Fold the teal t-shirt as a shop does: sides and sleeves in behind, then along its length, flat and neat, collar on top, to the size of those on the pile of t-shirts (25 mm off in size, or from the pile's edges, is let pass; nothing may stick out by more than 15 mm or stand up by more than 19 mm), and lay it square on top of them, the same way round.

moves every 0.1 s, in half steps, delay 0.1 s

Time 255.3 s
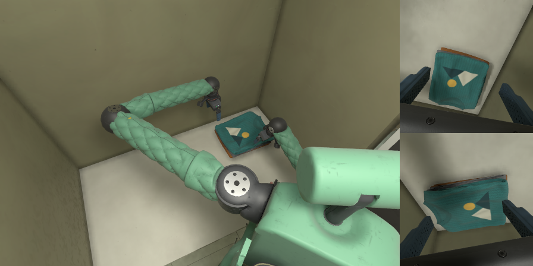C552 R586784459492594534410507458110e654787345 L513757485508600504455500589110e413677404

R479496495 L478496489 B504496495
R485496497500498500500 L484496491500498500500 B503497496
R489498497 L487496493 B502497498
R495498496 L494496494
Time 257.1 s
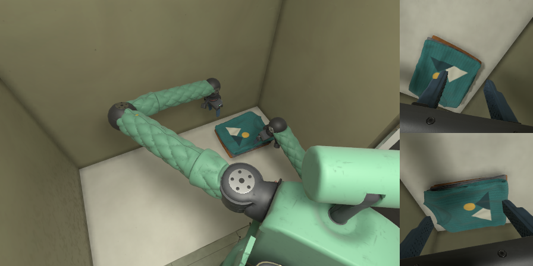C552 R586784459492594533410507458110e655787345 L514764493508599507437499578058e418678408

L510534538504470498478
L509536536504470498500
L510536535504472498500
L510534535504472498500
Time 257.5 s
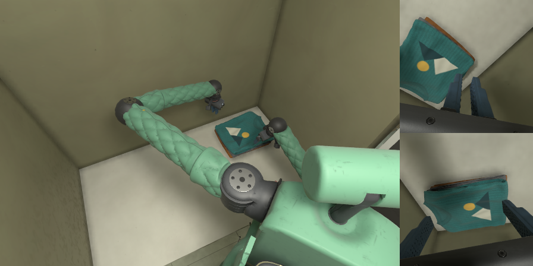C552 R586784459492594533410507458110e655787345 L517774503506599511420498560014e424678415

L510534535504472498500
L512534534504474498500e541504546
L511534533504474495500e539500542
L513532532504474495500e541506541
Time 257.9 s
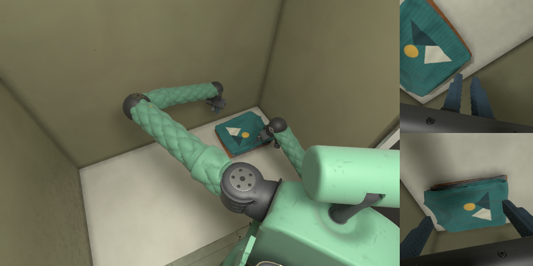C552 R586784459492594533410507458110e655787345 L519782511505599514410499543014e430679422

L512534530504474498500
L512534530504476498500
L511534528503476496500
L513532527503478496500
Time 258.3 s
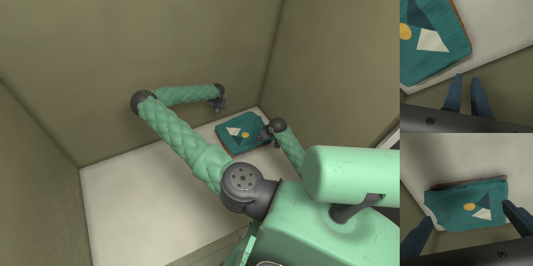C552 R586784459492594533410507458110e655787345 L521790518505598517403501526014e436680428

L513534527503478496500
L514534526503478496500
L513532525503478496500
L513530525503480496500
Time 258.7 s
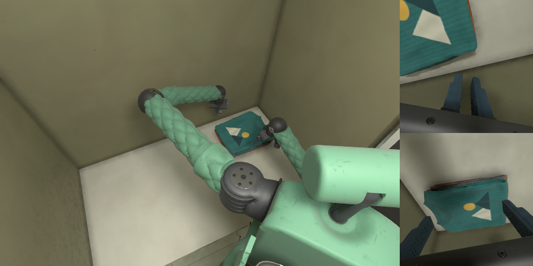C552 R586784459492594533410507458110e655787345 L524799525505598518400503509014e443683433

L513532523503480496500e546516534
L515532524503480496500
L513532525504478498500
L513532525503480496500
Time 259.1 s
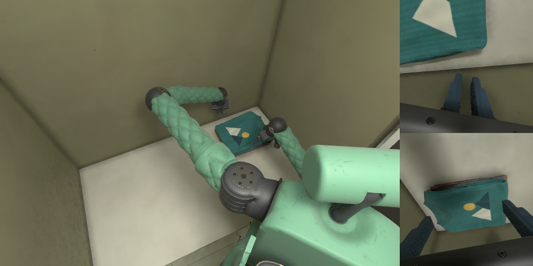C552 R586784459492594533410507458110e655787345 L527806531505598520400506494014e450685439

L514532522503480496500
L514532522503480496500
L513532520503482496500
L514530522503482496500
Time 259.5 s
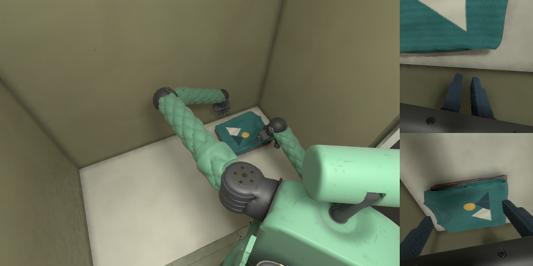C552 R586784459492594533410507458110e655787345 L530814536504597522402508480014e456689443

L515530519503484496500e551528527
L517530518503484496500e554528527
L514530517503482496500
L514530517501482497500
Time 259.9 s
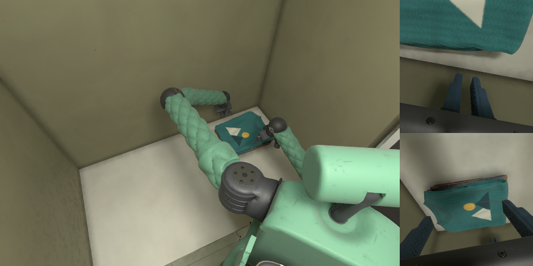C552 R586784459492594533410507458110e655787345 L533822541504597524406512468014e464693446

L516530516501484497500
L515526515503486496500
L508516507
hold
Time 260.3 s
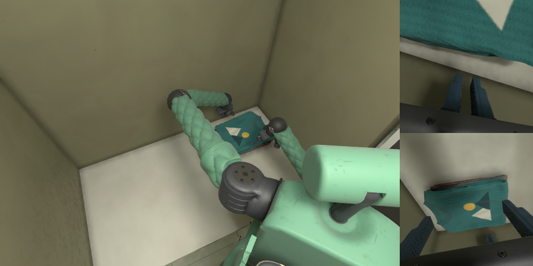C552 R586784459492594533410507458110e655787345 L536829545504597525410514458014e471698449

hold
hold
hold
hold
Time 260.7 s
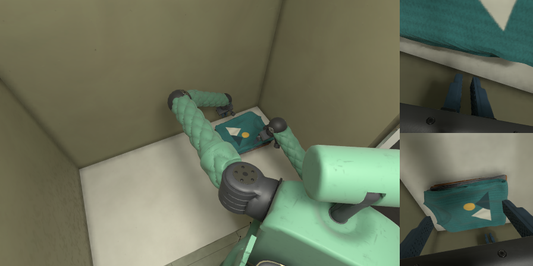C552 R586784459492594534410507458110e655787345 L536829545504597525410514458014e471699449

hold
L502494499
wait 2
L502496495
L500498496
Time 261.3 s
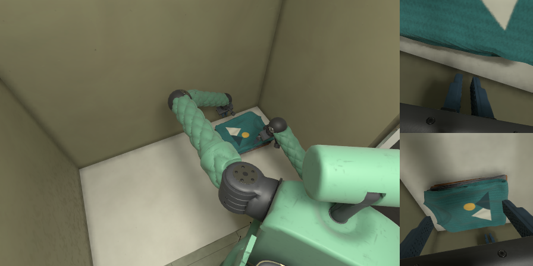C552 R586784459492594533410507458110e655787345 L536829545504597525410514458014e471699449

L496512493
L492526490
L492534489
L494532489e533528509
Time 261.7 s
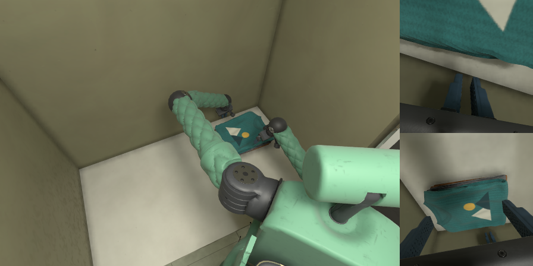C552 R586784459492594533410507458110e655787345 L535831545504597525410514458014e472701449

L497528490e532528508
L500524491
L497522490
L500518491
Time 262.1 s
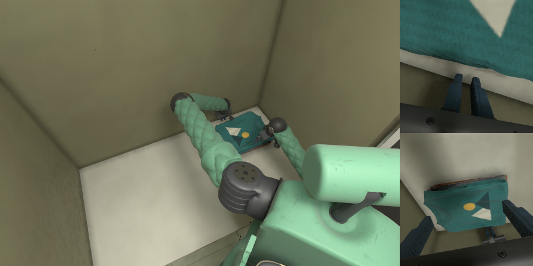C552 R586784459492594533410507458110e655787345 L534839543504597525410514458014e474704450

L505508488
L513500482
L516496484
L517496486
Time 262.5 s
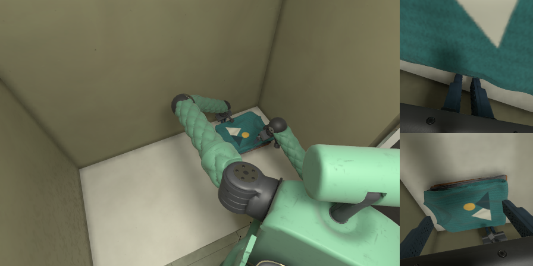C552 R586784459492594533410507458110e655787345 L535842542504597525410514458014e475706449

L516496491
L515494494
L517496498
L519496501
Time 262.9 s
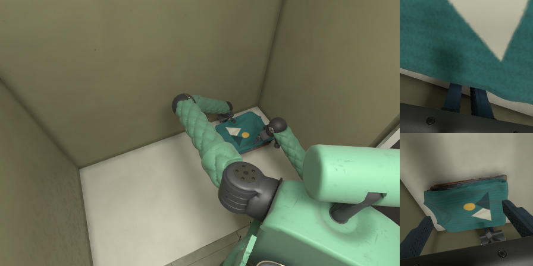C552 R586784459492594533410507458110e655787345 L538842540504597525410514458014e476706450

L520496503
L521494505e539516513
L523494508
L526494511
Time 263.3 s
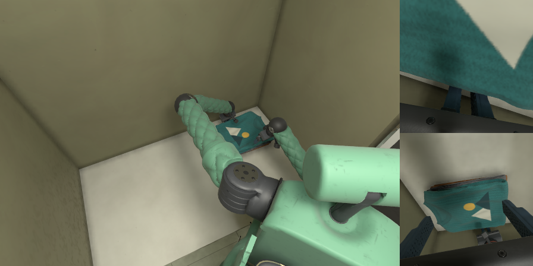C552 R586784459492594533410507458110e655787345 L542842541504597525410514458014e479706451

L526494511
L526494511
L524496510
L525496509
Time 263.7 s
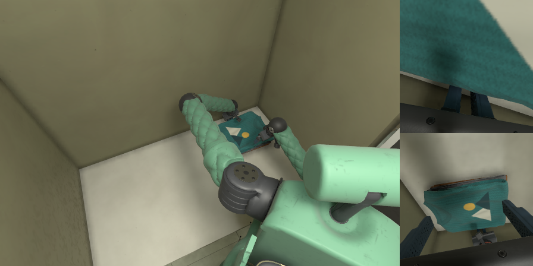C552 R586784459492594533410507458110e655787345 L547842544504597525410514458014e484707453

L528494510
L527494512
L529494511
L528494510e551522511
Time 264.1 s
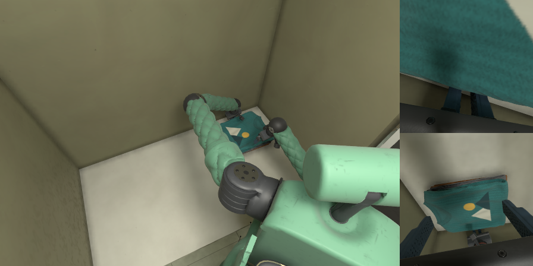C552 R586784459492594533410507458110e655787345 L552842547504597525410514458014e489709454

L526494511
L526494511
L523496508
L524496507
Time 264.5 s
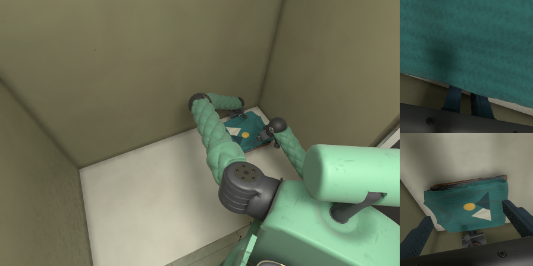C552 R586784459492594533410507458110e655787345 L559842550504597525410514458014e495710455

L525494509
L524494510
L525494509
L525494509
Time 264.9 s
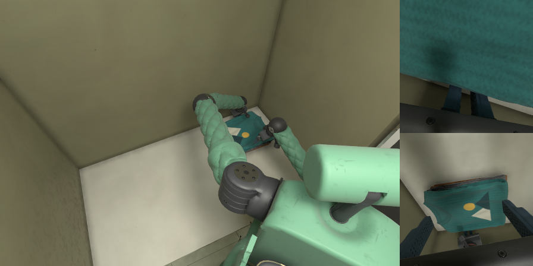C552 R586784459492594533410507458110e655787345 L564842553504597525410514458014e500712456

L524494510
L523494508
L524494507
L523494508
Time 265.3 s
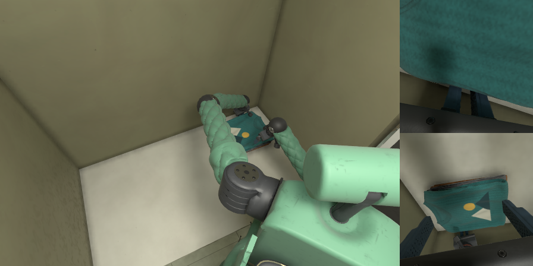C552 R586784459492594533410507458110e655787345 L569842555504597525410514458014e505714457

L523494508
L522494506
L522494506e557526500
L522494506
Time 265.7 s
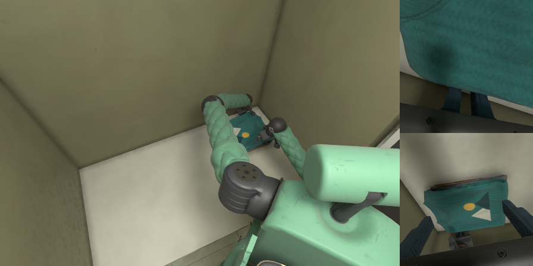C552 R586784459492594533410507458110e655787345 L573842558504597525410514458014e511716457

L523492508
L520494507
L520494507500500500497
L522494506500500500509
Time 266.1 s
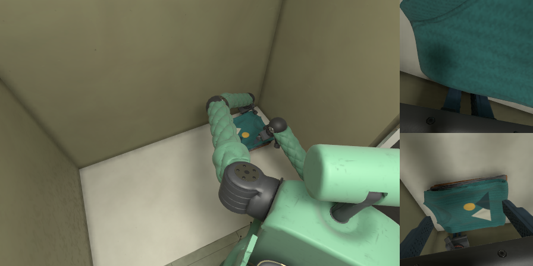C552 R586784459492594533410507458110e655787345 L577842560504597525410514458014e517717457

L519494506
L519492506
L511492508
L502490512
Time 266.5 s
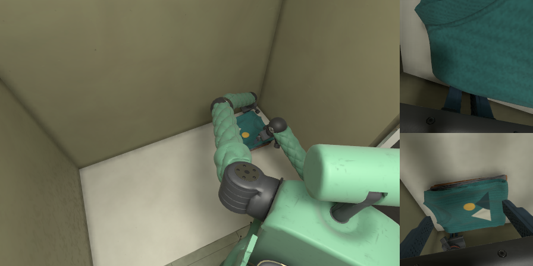C552 R586784459492594533410507458110e655787345 L581842562504597524410514458013e522719457

L497490511
L498488508
L497488504
L499486503
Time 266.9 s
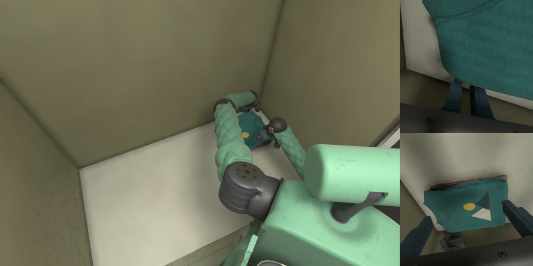C552 R586784459492594533410507458110e655787345 L582842565504597524410514458013e525721456

L499482498
L500476496
L497468495
L499462494
